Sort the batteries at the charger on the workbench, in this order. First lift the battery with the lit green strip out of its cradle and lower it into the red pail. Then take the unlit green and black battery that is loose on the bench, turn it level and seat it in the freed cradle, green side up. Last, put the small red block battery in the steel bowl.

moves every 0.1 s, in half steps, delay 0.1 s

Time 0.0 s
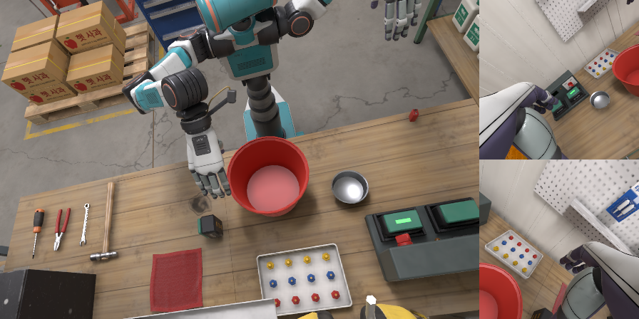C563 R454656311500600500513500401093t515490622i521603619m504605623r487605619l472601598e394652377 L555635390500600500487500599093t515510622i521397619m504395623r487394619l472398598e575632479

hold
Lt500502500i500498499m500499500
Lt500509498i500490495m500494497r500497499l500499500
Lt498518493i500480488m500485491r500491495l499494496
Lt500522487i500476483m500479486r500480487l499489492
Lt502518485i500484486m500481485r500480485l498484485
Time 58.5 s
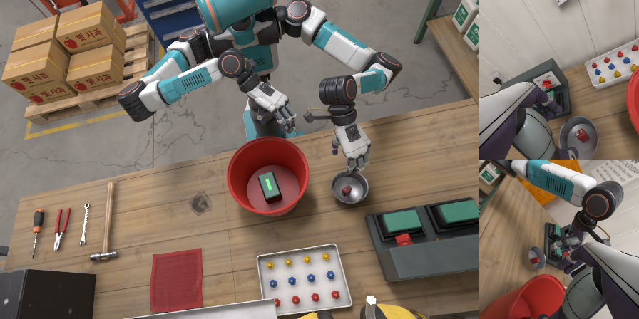C563 R487687360498592462593487465076t515502622i521593622m504593623r487594620l472593603e384660376 L531704331490599492455503589057t515489622i521416623m504416623r487416620l472414605e571704408

hold
hold
hold
hold
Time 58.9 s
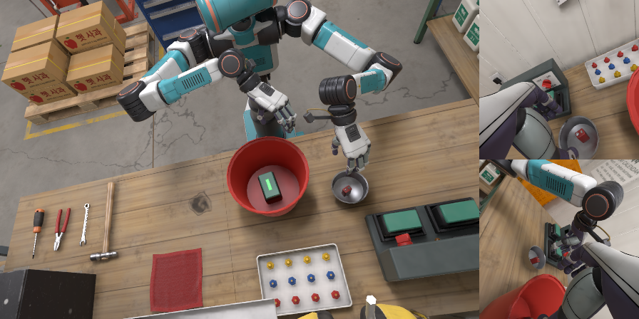C563 R487687360498592462593487465076t515502622i521593622m504593623r487594620l472593603e384660376 L531704331490599492455503589057t515489622i521416623m504416623r487416620l472414605e571704408

hold
hold
hold
hold
hold
hold
hold
hold
hold
hold
hold
hold
R499498502
L502500501
hold
hold
hold
hold
hold
hold
hold
hold
hold
hold
hold
hold
hold
hold
hold
hold
hold
R499498504 L499498504
hold
hold
hold
hold
hold
hold
hold
L500498500
hold
hold
hold
hold
hold
hold
hold
hold
hold
hold
hold
hold
hold
hold
hold
hold
hold
hold
hold
L499498502
hold
hold
L500500500
hold
hold
hold
hold
hold
hold
R499498502
L500498500
L498500499
hold
hold
L500498500
hold
L501498503
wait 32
L501498503
L500500500
L498500499
hold
hold
L500498500
hold
L501500503
L501500503
hold
hold
hold
hold
hold
hold
hold
hold
hold
hold
hold
hold
L499498502
hold
hold
L501498503
done
